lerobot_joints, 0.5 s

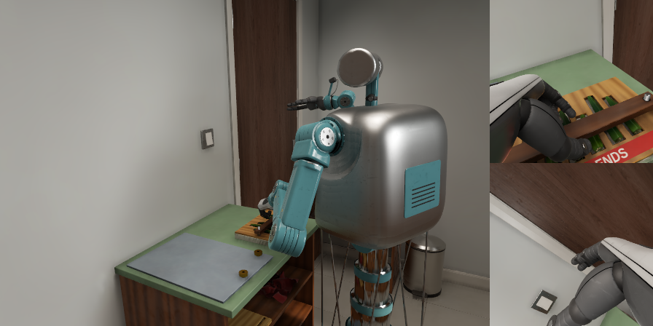R joints 50 0 -17 135 21 -95 111, 463 -28 507, 37 93 -3, 90 -37 -23, 96, tips 15 -12 123, 21 106 124, 4 106 125. L joints -11 31 -24 133 -3 -66 77, 366 170 61, 22 -44 -87, -89 -45 0, 24, tips 15 -20 124, 15 -74 126, 6 -44 74. Torso joints 417. Base. Camera -719 957 615, 83 -51 -23, -53 -85 -4
{"right_j1.pos": 50.0, "right_j2.pos": 0.3, "right_j3.pos": -17.1, "right_j4.pos": 134.8, "right_j5.pos": 21.4, "right_j6.pos": -95.3, "right_j7.pos": 111.4, "right_grip.pos": 100, "right_thumb_x.pos": 15.0, "right_thumb_y.pos": -12.0, "right_thumb_z.pos": 123.1, "right_index_x.pos": 21.2, "right_index_y.pos": 105.6, "right_index_z.pos": 124.3, "right_middle_x.pos": 4.0, "right_middle_y.pos": 106.3, "right_middle_z.pos": 125.3, "left_j1.pos": -10.7, "left_j2.pos": 30.6, "left_j3.pos": -23.6, "left_j4.pos": 133.5, "left_j5.pos": -2.8, "left_j6.pos": -66.5, "left_j7.pos": 77.3, "left_grip.pos": 25, "left_thumb_x.pos": 14.7, "left_thumb_y.pos": -19.7, "left_thumb_z.pos": 124.4, "left_index_x.pos": 15.0, "left_index_y.pos": -73.5, "left_index_z.pos": 125.7, "left_middle_x.pos": 6.5, "left_middle_y.pos": -43.8, "left_middle_z.pos": 73.7, "t1.pos": 417.1, "forward.pos": 0.0, "left.pos": 0.0, "turn_left.pos": 0.0}

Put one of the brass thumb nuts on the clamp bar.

{"right_j1.pos": 50.0, "right_j2.pos": 0.3, "right_j3.pos": -17.1, "right_j4.pos": 134.8, "right_j5.pos": 21.4, "right_j6.pos": -95.3, "right_j7.pos": 111.4, "right_grip.pos": 100, "right_thumb_x.pos": 15.0, "right_thumb_y.pos": -12.0, "right_thumb_z.pos": 123.1, "right_index_x.pos": 21.2, "right_index_y.pos": 105.6, "right_index_z.pos": 124.3, "right_middle_x.pos": 4.0, "right_middle_y.pos": 106.3, "right_middle_z.pos": 125.3, "left_j1.pos": -7.0, "left_j2.pos": 31.5, "left_j3.pos": -22.6, "left_j4.pos": 140.5, "left_j5.pos": 1.0, "left_j6.pos": -76.0, "left_j7.pos": 76.6, "left_grip.pos": 25, "left_thumb_x.pos": 14.8, "left_thumb_y.pos": -19.1, "left_thumb_z.pos": 124.4, "left_index_x.pos": 15.0, "left_index_y.pos": -73.2, "left_index_z.pos": 125.7, "left_middle_x.pos": 6.5, "left_middle_y.pos": -43.9, "left_middle_z.pos": 73.9, "t1.pos": 417.1, "forward.pos": -0.2, "left.pos": -0.1, "turn_left.pos": 0.0}
